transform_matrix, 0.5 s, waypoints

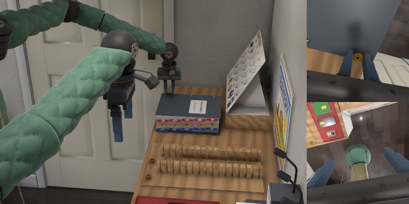R 625 -146 488, 0 0 -100, 0 -100 0, 110. L 618 864 95, 0 0 -100, -100 -6 0, 22. Base. Camera 869 -1155 1081, -14 88 -46, 99 15 -2
right matrix: 1.000 -0.001 -0.002 0.625 -0.001 -1.000 -0.003 -0.146 -0.002 0.003 -1.000 0.488; gripper: 0.110
left matrix: 0.059 -0.998 0.000 0.618 -0.998 -0.059 -0.002 0.864 0.002 0.000 -1.000 0.095; gripper: 0.022
base: 0.000 0.000 0.000

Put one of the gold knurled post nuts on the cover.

right matrix: 1.000 -0.001 -0.002 0.625 -0.001 -1.000 -0.002 -0.146 -0.002 0.002 -1.000 0.488
left matrix: -0.685 -0.729 -0.002 0.619 -0.729 0.685 -0.001 0.863 0.002 0.001 -1.000 0.094; gripper: 0.032
